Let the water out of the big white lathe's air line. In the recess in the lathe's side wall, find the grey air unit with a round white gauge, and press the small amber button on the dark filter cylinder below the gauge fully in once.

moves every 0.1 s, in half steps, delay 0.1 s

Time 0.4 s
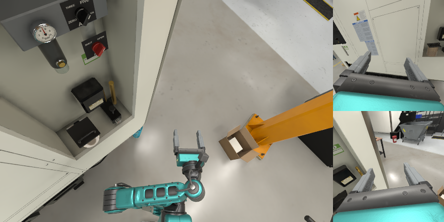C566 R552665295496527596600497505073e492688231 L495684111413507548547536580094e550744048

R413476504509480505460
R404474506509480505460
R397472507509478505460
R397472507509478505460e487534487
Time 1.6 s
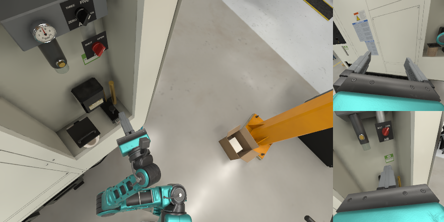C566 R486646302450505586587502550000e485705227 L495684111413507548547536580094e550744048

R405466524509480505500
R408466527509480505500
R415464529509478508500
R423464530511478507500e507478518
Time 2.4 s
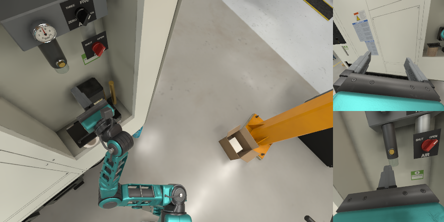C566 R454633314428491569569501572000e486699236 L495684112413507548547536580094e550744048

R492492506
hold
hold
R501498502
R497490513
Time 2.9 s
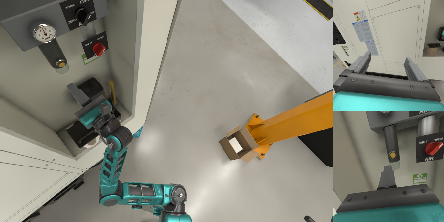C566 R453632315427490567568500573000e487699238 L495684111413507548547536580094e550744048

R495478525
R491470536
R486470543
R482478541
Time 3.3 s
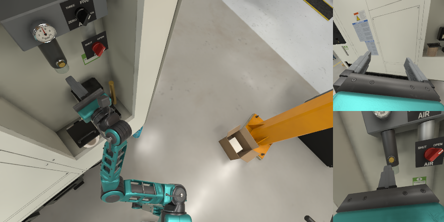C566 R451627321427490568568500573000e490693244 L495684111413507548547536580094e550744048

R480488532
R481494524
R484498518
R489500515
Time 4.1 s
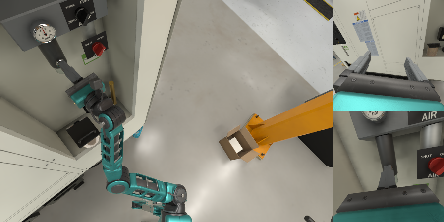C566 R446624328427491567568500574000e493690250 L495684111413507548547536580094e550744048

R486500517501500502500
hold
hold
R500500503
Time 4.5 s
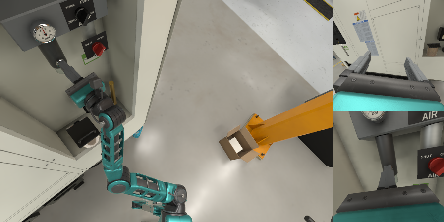C566 R446624328426492567567500574000e493690250 L495684111413507548547536580094e550744048

R513502487503500503540
R532504466501500502540
R546508452501500502540
R552514441501500502540
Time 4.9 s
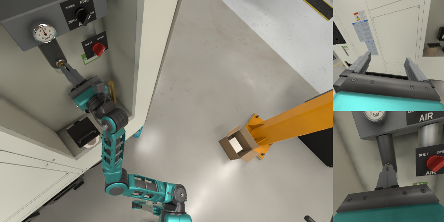C566 R451625323427490567567500574013e490692244 L495684112413507548547536580094e550744048

R556520439500500500540
R558526439499500498540
R558530439500500500540
R551534445500500500540
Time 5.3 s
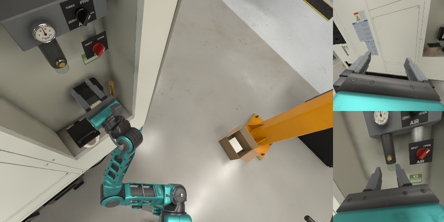C566 R464630310427490567567500574049e488697233 L495684111413507548547536580094e550744048

R540532454499500498540
R530526467
R521520478
R510510490
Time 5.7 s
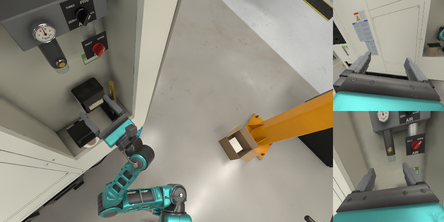C566 R472636301427490567567500574085e487700227 L495684111413507548547536580094e550744048

hold
R501500502
hold
R500500500
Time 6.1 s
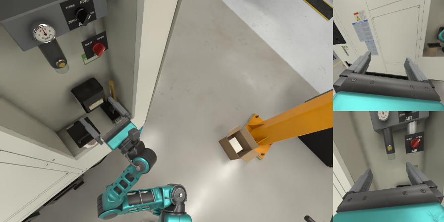C566 R473637300427490567567500574093e487700226 L495684111413507548547536580094e550744048

hold
hold
hold
hold
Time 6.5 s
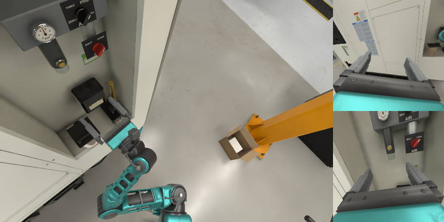C566 R473637300427490567567500574093e487700226 L495684111413507548547536580094e550744048

hold
hold
hold
hold
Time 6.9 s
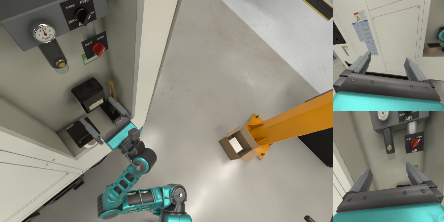C566 R473637300427490567567500574093e487700226 L495684111413507548547536580094e550744048

done
